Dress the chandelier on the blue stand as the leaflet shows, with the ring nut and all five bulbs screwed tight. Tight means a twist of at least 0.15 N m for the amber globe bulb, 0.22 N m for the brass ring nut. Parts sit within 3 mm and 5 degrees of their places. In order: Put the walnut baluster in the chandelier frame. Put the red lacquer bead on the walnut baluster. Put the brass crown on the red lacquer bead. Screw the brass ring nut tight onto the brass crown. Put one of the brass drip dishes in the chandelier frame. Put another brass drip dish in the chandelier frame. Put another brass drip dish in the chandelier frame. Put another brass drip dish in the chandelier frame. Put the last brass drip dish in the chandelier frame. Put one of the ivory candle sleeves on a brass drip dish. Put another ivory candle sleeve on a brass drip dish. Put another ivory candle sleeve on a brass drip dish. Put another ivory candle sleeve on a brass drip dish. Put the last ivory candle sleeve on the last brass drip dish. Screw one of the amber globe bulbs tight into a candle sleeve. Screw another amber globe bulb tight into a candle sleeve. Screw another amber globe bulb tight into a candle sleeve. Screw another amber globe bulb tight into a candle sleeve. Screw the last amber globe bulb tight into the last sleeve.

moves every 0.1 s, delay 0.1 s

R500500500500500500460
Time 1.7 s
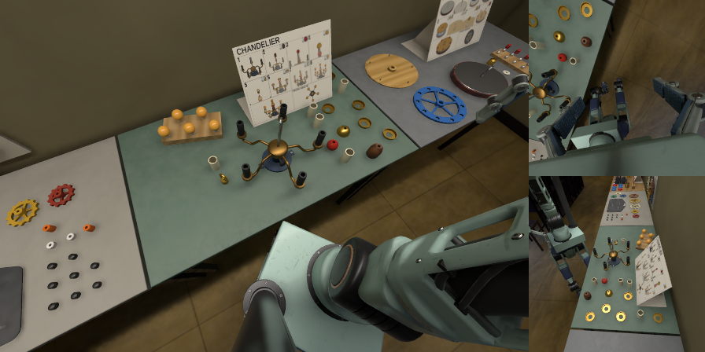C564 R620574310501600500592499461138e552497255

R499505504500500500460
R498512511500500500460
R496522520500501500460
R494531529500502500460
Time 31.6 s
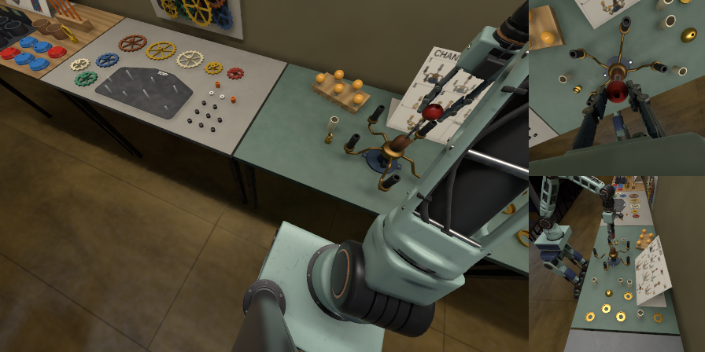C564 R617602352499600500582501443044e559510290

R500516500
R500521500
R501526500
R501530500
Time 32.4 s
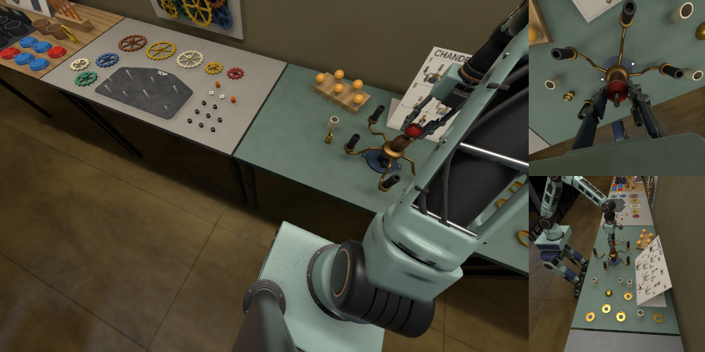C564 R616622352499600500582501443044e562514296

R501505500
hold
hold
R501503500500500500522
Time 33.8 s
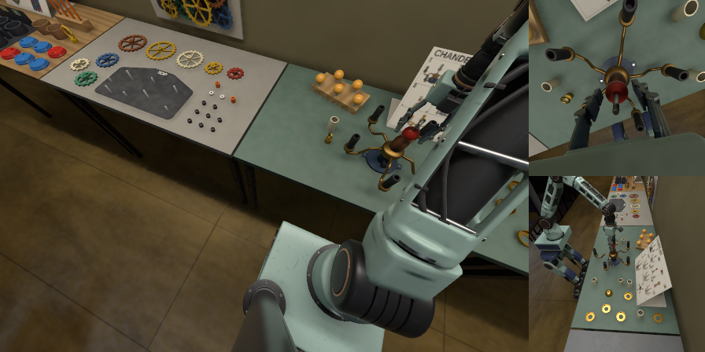C564 R616624352499600500582501443066e562514296

R501458500500504500500e491491490
R503452500500504500500
R506450500499505500516
R515458497499505500500
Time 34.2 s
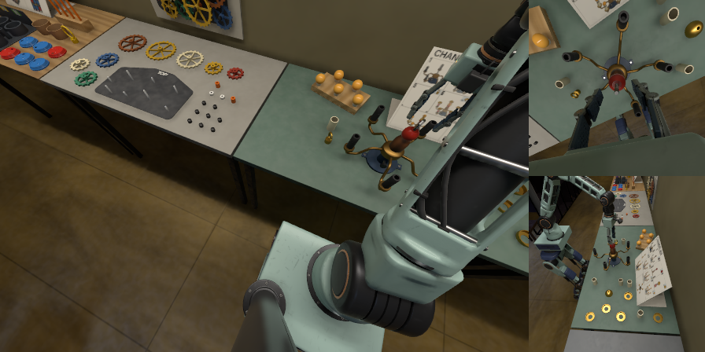C564 R617607352500600501579500438066e559510291

R525471496500504500500
R534491495500504501500
R538506494500504501500
R533513495500503500500
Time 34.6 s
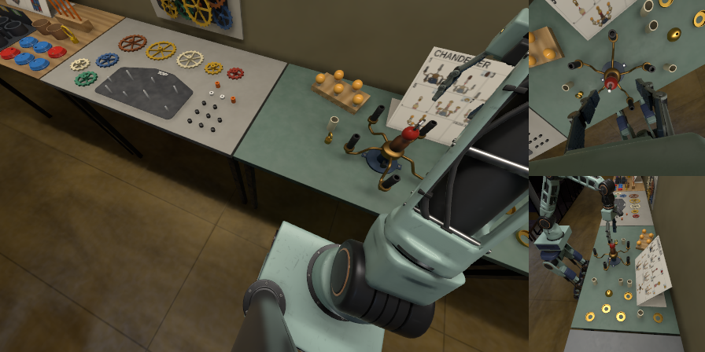C564 R627594351500600500574500433082e563511292

R524512496500502499500
R517511497500502499500
R516512497500502500500
R524517495500503500500
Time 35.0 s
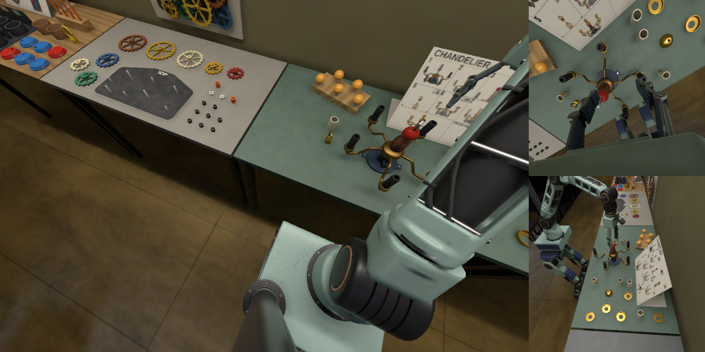C564 R638599349500600500572500430082e570516295

R531523492500504499500
R537529488500505499500
R539530485500505499500
R539531482500505499500
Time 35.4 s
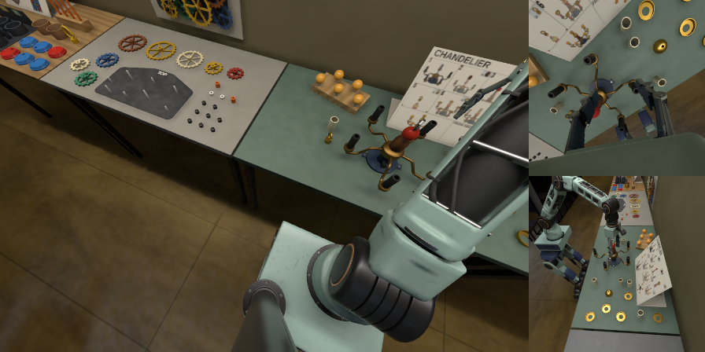C564 R651608346500600500568500426082e579523298

R538531480501505500500
R536531476501505500500
R534530474500505499500
R532529473500505499500
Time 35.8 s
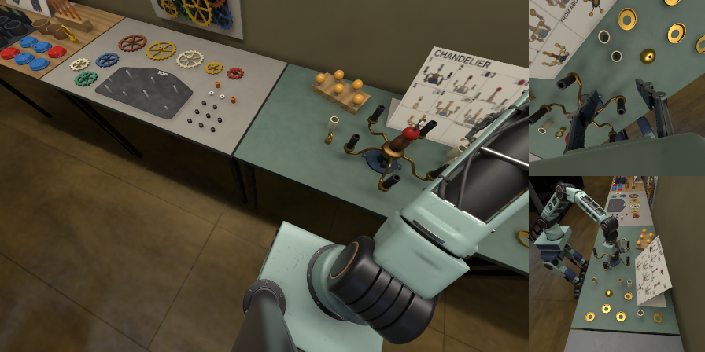C564 R668622337499600500562500421082e592533299

R532530471500505499500e523521495
R532530470500505499500e523522494
R531530471500505499500e523523491
R525529477501504499500e520521492
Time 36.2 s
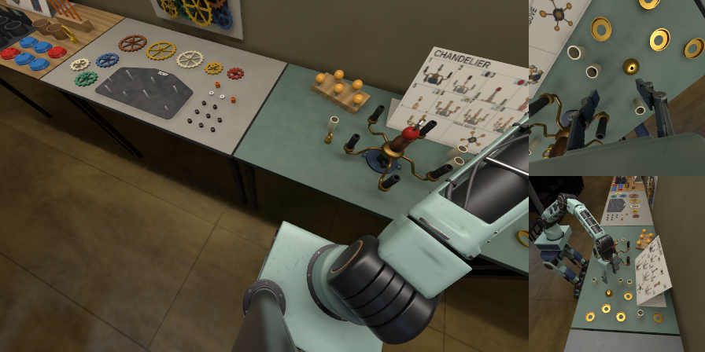C564 R682635325499600499556500417082e603543296

R517528484500503499500
R509523492500503499500
R503516497
R501508499
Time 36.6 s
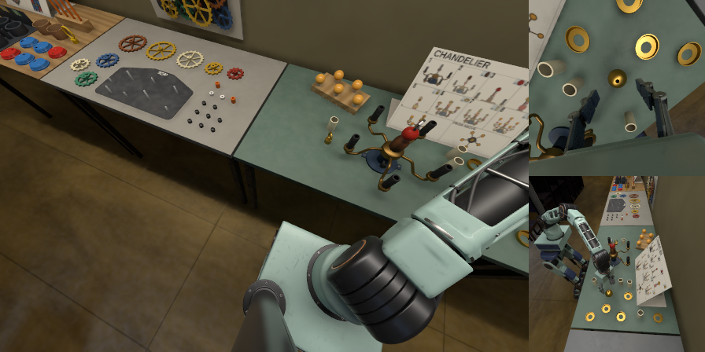C564 R690647318500600500551500414082e610551294

hold
hold
hold
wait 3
R499509500
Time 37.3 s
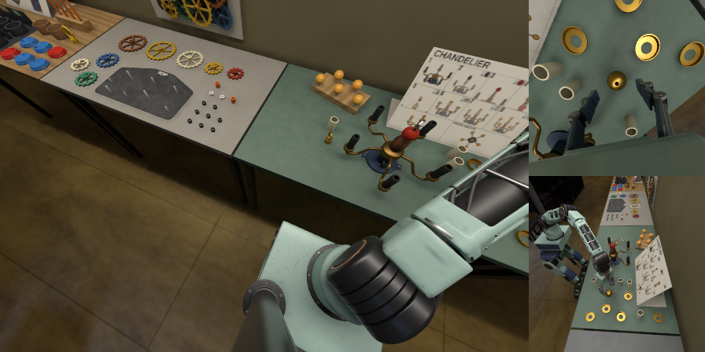C564 R690649318500600500551500414082e610552294

R499518500
R500527500
R500531500
R500526500
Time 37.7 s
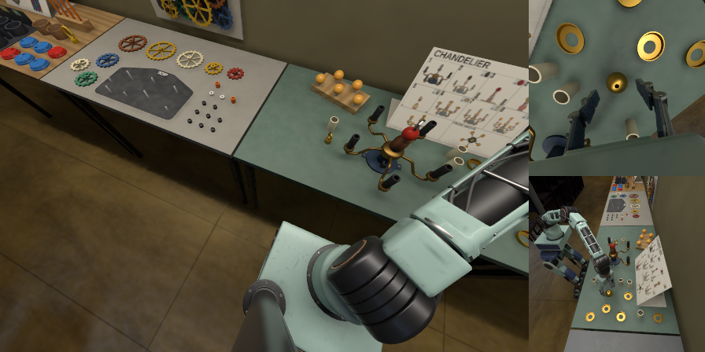C564 R690655318500600500551500414082e611556295

R500517500
R500508500
hold
hold
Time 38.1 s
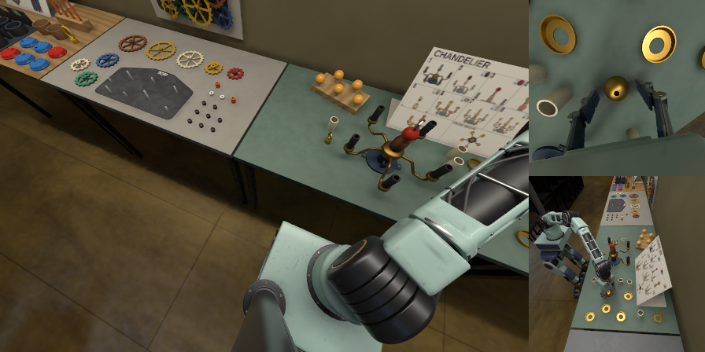C564 R690665318500600500551500414082e613560295

R500499500500500500468
hold
R500500500
hold
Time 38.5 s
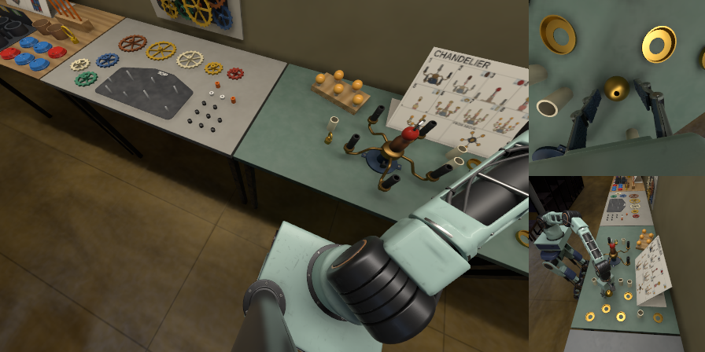C564 R690665318500600500551500414076e613560295

hold
hold
hold
R500500500500500500494
hold
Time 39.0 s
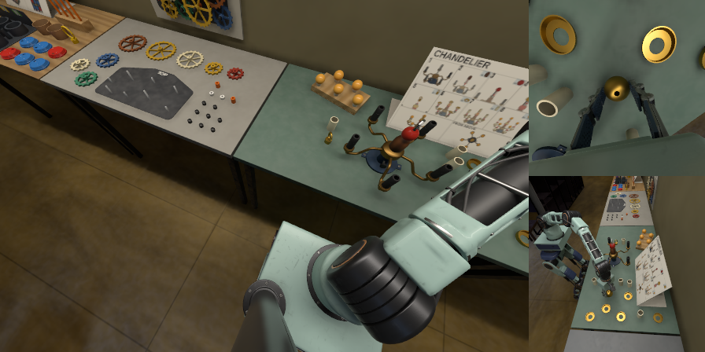C564 R690665318500600500551500414055e613560295

hold
hold
hold
R500491500
R498481501500498500500
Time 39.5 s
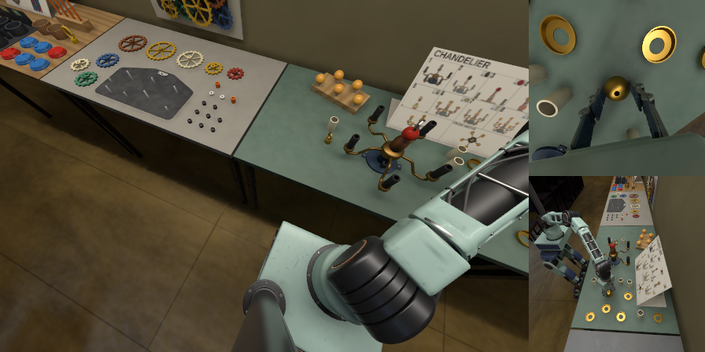C564 R690664318500600500551500414055e613560295

R491470505500496500500
R481464510500495500500
R472462516500495500500
R466464520499494501500
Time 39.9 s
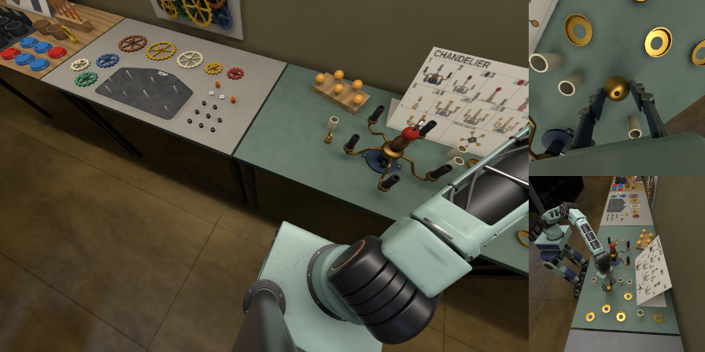C564 R685651321501600501556500417055e608550296

R465467521499494501500
R464466521500494501500
R464467520500494501500
R464466521500494501500e470477504
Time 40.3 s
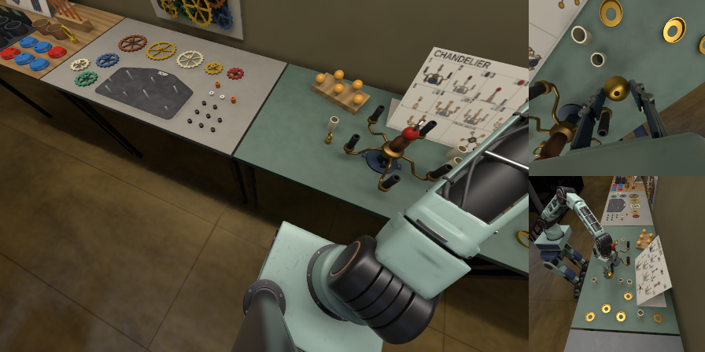C564 R669636329501600500563500422055e595535298

R464467522499495501500e470479503
R464466522499495501500e472479500
R465467520500494501500e474480497
R465467520500494501500
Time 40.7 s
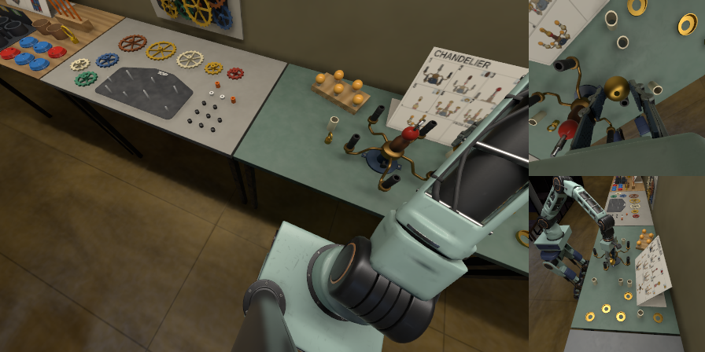C564 R653622338500600500569500428055e582525298

R464466521500494500500
R464466522500494500500
R464467521500494501500
R465467522500494501500
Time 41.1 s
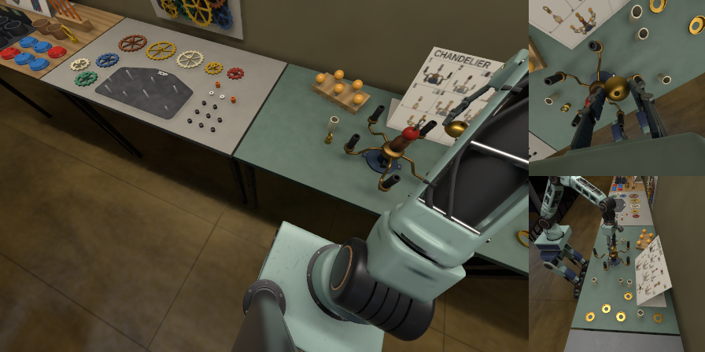C564 R639609346501600500575499434055e570516295

R468470520499495501500
R470473517500495500500
R476483514500496500500
R482494510500497501500
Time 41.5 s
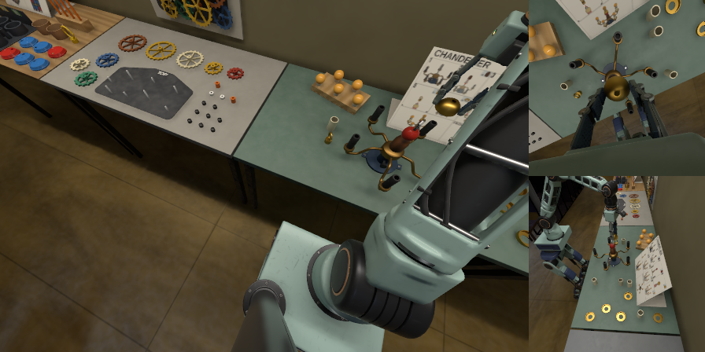C564 R623595355501600500580499441055e563512293

R491506506500498501500
R497511502
R499508500500499500500
hold
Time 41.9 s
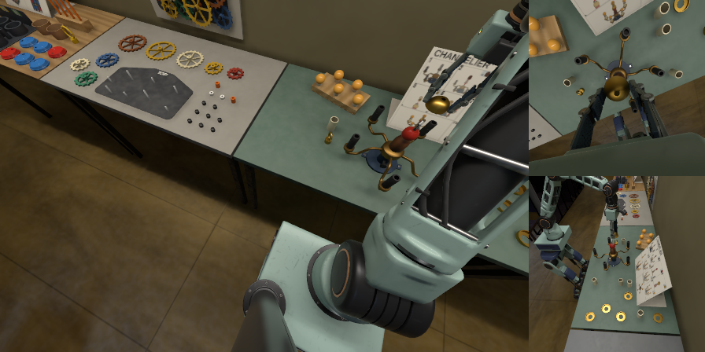C564 R620597357500600500582500442055e561512293

hold
hold
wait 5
R496505495
R492511490
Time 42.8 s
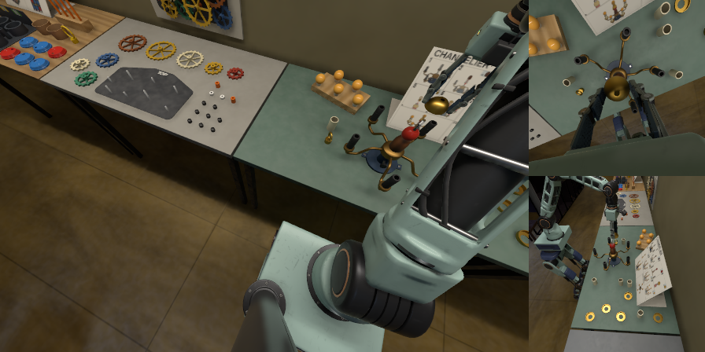C564 R619597356500600500582500443055e561512293

R491513488
R493512490
R496512494
R498511498
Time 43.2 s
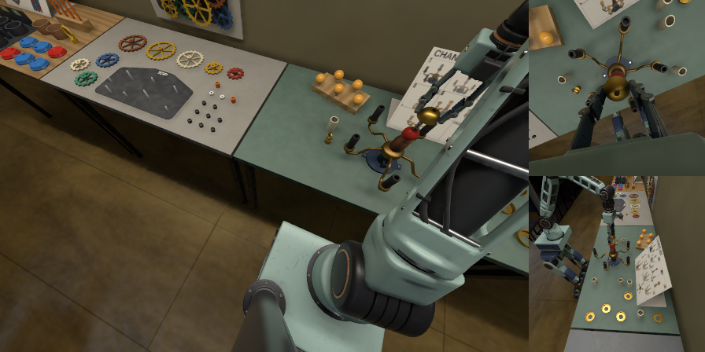C564 R616603352500600500582500443055e559509290

R500512500
R500515500
R500519500
R500521500
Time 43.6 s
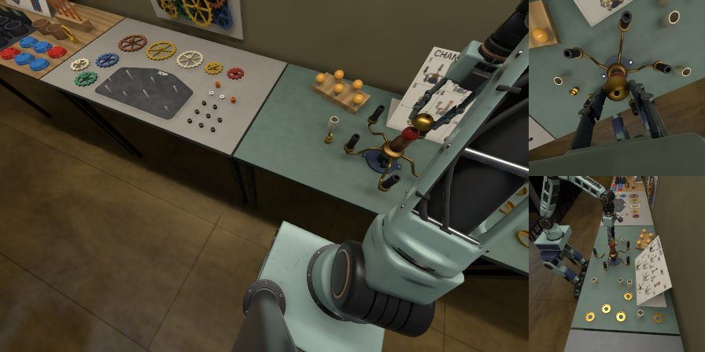C564 R616610352500600500582500443055e559510291

R500516500
R500511500
hold
R500502500
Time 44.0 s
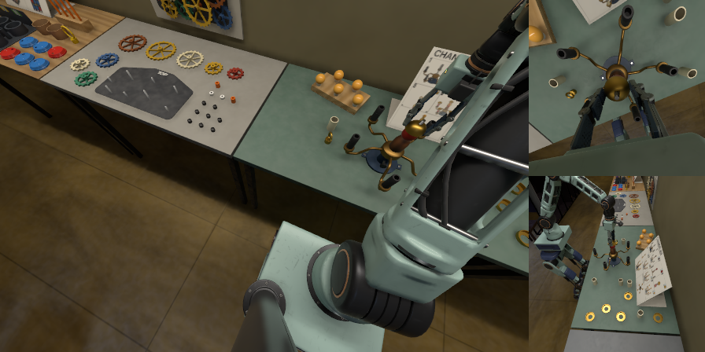C564 R616616352500600500582500443055e560512294

hold
hold
R500502500500500500521
hold
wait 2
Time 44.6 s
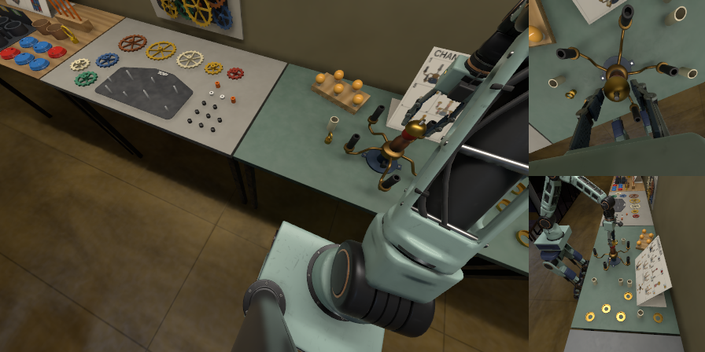C564 R616616352500600500582500443067e560512294

hold
hold
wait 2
R500490500
R498479501500498500500
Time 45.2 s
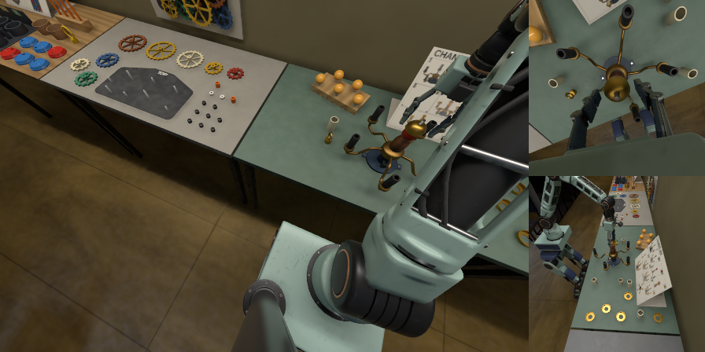C564 R616616352500600500582500443076e560512294

R493466503500497500500
R486459507500496500478
R474468512500495500500
R461482518500495500500e482495498
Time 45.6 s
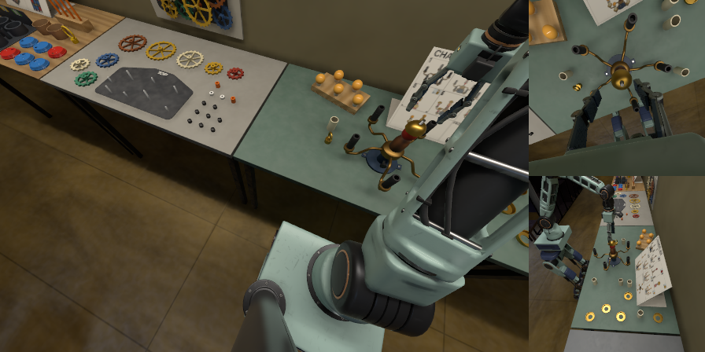C564 R612601354500600500585500447070e558509289

R455499522499496500500
R452511524499496500500
R452518523500495501500
R452521522500495501500
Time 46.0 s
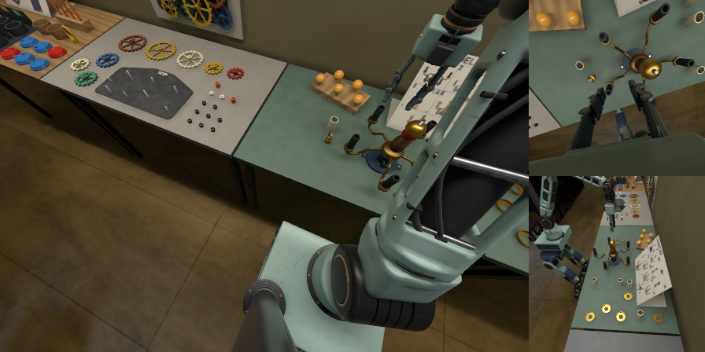C564 R591602363501600500588499453054e550508289

R457526521500495500500
R461533520501495500500
R466541516501495501500
R473547512500495500500
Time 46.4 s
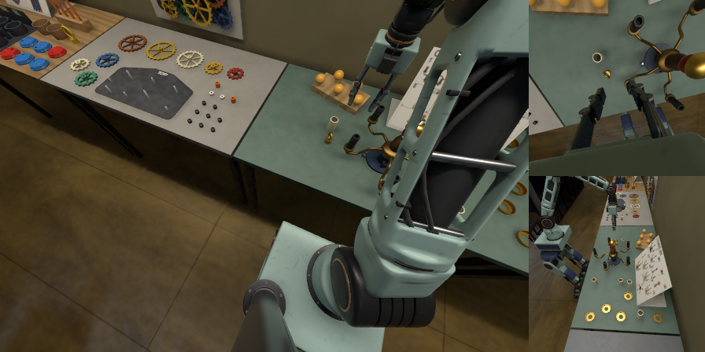C564 R573615371500600500592500460054e544510295

R482550509500495500500
R489552506501496500500
R495550503501496501500
R499543500501496501500
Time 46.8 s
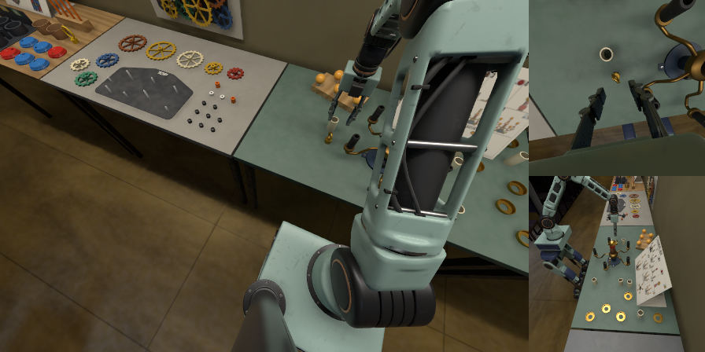C564 R565637375500600499594499467054e542518304

R500531500501497500500
R500519500
R500508500
R501503499
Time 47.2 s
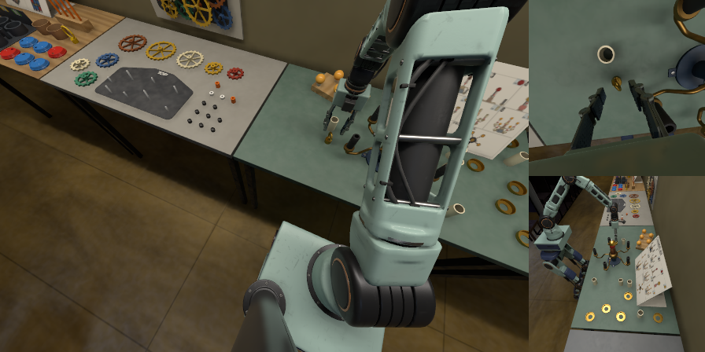C564 R565649375500600500595500470054e544523310

hold
hold
hold
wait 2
R499508500e496505504
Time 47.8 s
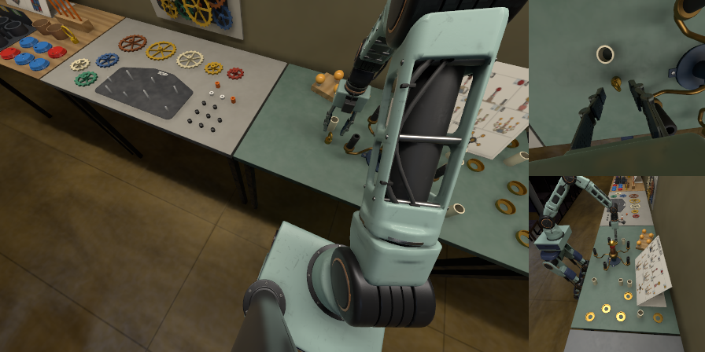C564 R565649375500600500595500470054e544523310

R498518500500501500500
R497527499500502500500
R499531499
R500525500
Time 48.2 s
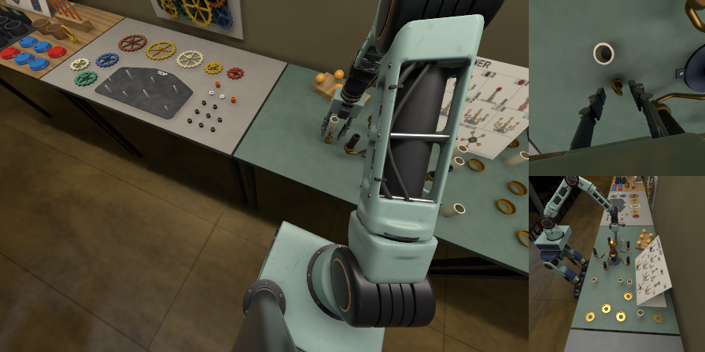C564 R565658375500600500595500468054e543527313

R499516500
R500508500
hold
hold
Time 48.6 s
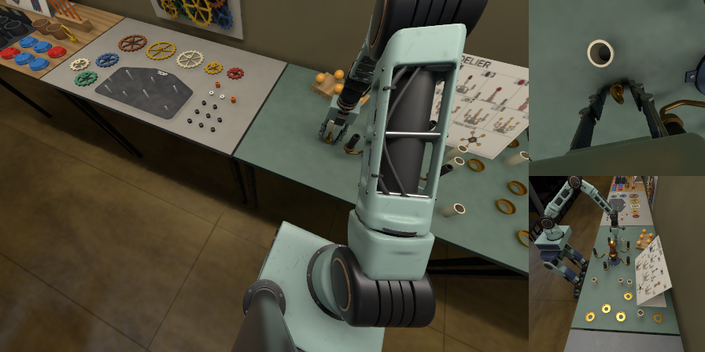C564 R565664375500600500595500468054e544531317

R500500500500500500463
hold
hold
hold
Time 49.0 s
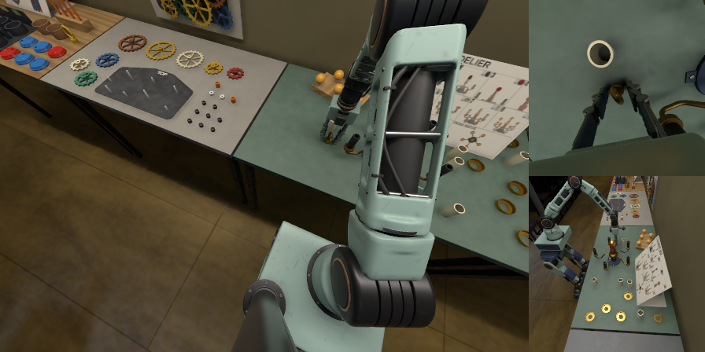C564 R564664375500600500595500468036e544531317

hold
hold
hold
hold
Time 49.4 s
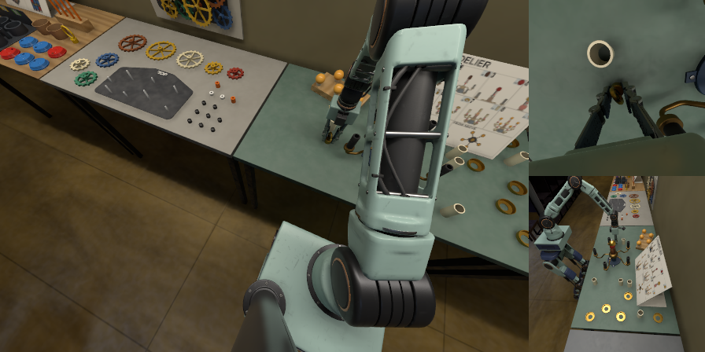C564 R565664375500600500595500468026e544531317

R500491500500498500500
R500480500500494500500
R501466499500489500500
R502457499500486500500
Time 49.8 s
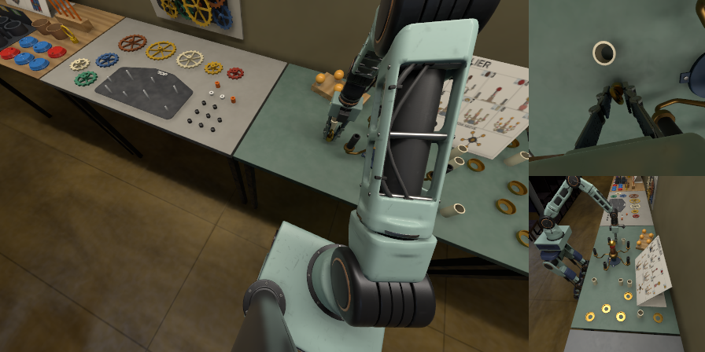C564 R565658375500600500597500474026e544529315

R505451497500484500500
R508448496499483500500
R512449493499482500500
R517451491500482500500
